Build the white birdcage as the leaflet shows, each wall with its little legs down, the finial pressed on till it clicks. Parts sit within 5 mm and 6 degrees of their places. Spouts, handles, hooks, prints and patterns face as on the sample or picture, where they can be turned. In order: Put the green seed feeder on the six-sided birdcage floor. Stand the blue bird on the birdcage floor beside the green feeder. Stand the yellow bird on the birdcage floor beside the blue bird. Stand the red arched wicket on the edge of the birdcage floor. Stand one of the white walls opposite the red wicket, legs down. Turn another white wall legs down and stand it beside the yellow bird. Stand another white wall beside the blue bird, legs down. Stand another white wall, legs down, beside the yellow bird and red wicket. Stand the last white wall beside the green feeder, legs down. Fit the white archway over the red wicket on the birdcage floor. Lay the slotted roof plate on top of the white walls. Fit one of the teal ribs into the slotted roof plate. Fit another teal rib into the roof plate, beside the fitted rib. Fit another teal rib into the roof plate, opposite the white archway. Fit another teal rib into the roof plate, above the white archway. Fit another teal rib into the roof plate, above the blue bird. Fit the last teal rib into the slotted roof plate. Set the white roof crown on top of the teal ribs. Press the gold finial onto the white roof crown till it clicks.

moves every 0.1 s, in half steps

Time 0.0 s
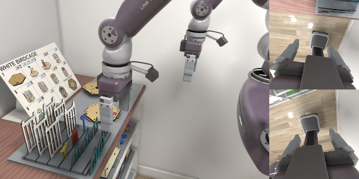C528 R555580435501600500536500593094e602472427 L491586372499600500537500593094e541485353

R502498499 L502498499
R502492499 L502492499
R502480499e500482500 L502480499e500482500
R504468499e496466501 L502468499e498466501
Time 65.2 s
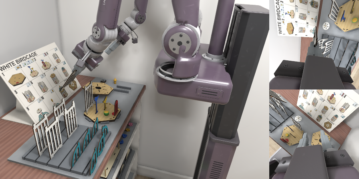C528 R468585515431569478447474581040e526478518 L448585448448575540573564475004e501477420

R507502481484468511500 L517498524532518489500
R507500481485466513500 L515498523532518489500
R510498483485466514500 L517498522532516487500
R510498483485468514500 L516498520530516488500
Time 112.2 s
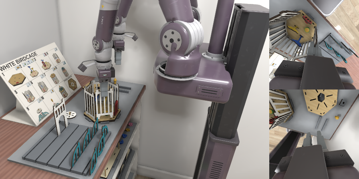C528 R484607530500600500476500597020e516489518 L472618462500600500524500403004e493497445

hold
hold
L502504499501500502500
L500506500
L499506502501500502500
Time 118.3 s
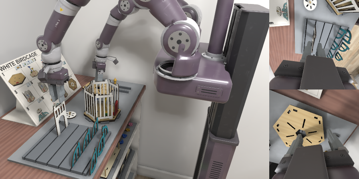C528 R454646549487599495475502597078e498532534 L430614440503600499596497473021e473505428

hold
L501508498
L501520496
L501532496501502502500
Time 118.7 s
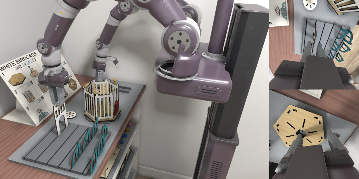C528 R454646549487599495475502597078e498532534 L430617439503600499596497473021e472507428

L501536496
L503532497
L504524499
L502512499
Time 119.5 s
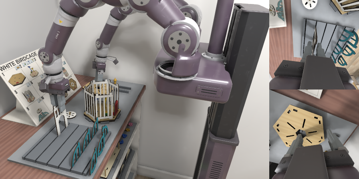C528 R454646549487599495475502597078e498532534 L430624439502600499596498472005e470512428

hold
hold
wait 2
L502486499
L502470499
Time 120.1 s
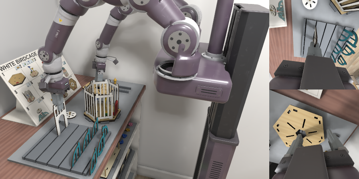C528 R454646549488599495475502597078e498532534 L430622439502600499596498472004e471511428

L501446498
L501426498
L502414499
L502410499
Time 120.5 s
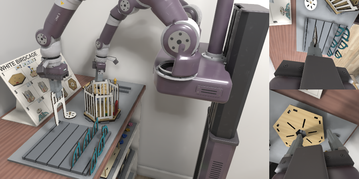C528 R454646549487599495475502597078e498532534 L430606439502600499596498472004e475501427

L502410499
L507410502
L519414509
L534422518
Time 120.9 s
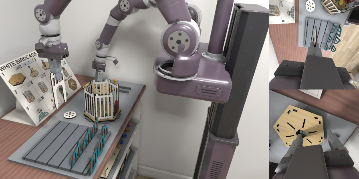C528 R454646549488599495475502597078e498532534 L432587440501600499596498472004e483489425

L559442531
L581462544500500500500
L593478551
L595490552
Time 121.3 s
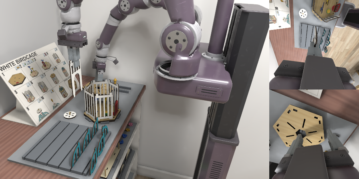C528 R454646549488599495475502597078e498532534 L449580450500600499596499472004e496479428

L595494552
L595494552502500499500
L595494552
L595496552
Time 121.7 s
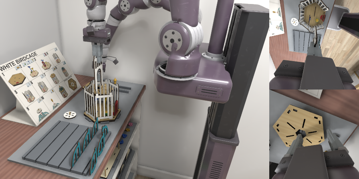C528 R454646549488599495475502597078e497532534 L470579462500600499596500472004e508474431

L595504550
L590516548502500499500
L571538538
L549558526
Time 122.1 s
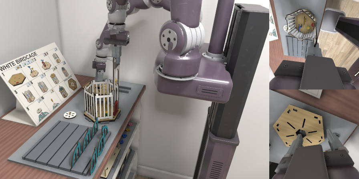C528 R454646549487599495475502597078e497532534 L486585472500600500596500472004e515474436

L528572511
L513576503
L506578500
L504580499
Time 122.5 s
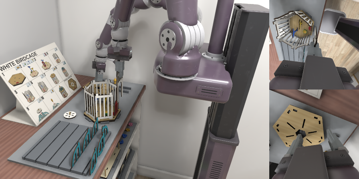C528 R454646549487599495475502597078e497532534 L489602474501600500596499472004e510483445

L503578497
L501572498501500502500
L496556499
L492538500
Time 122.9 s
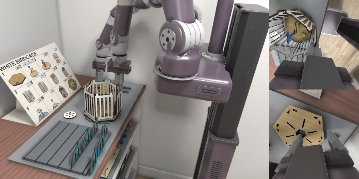C528 R454646550487599495475502597078e497532534 L488616474500600500596500472004e505494452

L489520499
R501498498 L489510499
L494504500
hold
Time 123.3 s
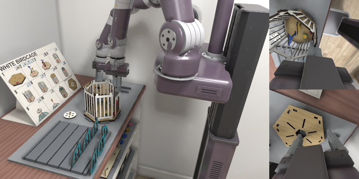C528 R454646549487599495475502597078e497532534 L486618474500600500596500472004e503497454

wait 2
L499500498
L498504499
L496506499
L496506501
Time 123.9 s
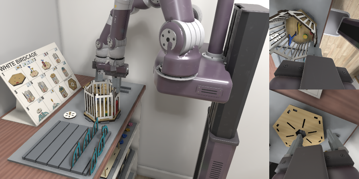C528 R454646550487599495475502597078e497532534 L485619475500600500596500472004e502498454

L498504501502500501500
L499504498
L501506498
L501506498
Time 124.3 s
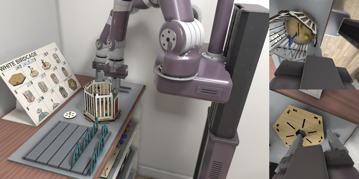C528 R454646550487599495475502597078e497532534 L485621475499600501596501472004e501499454

L501506498
L501506498
hold
hold
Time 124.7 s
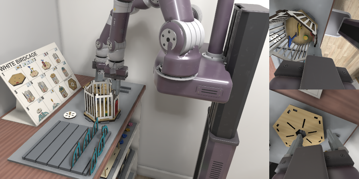C528 R454646550487599495475502597078e497532534 L485622475499600501596501472004e501500455

hold
L502506499
L502512499
L501516498
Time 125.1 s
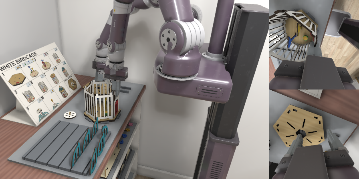C528 R454646549487599495475502597078e497532534 L485623475499600501596501472004e501501455

L501516498
hold
hold
L502506499
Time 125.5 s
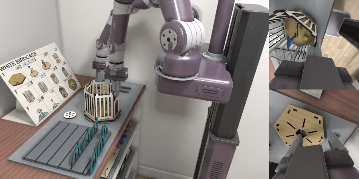C528 R454646549487599495475502597078e497532534 L484624475499600501596501472004e500502456

L502502499
L502500499
hold
hold
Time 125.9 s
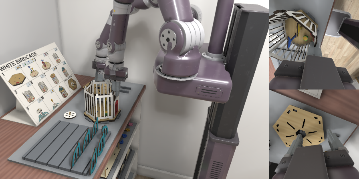C528 R454646550487599495475502597078e497532534 L484624475499600501596501472004e500501456

L501500498500500500517
hold
hold
hold
hold
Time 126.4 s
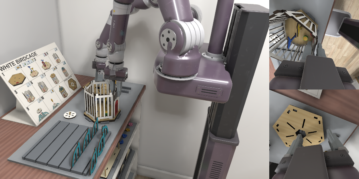C528 R454646550487599495475502597078e497532534 L484624475500600501596501472021e500502456

hold
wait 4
R499508496 L503488497
R496518493 L503474495
R494522493 L499454490
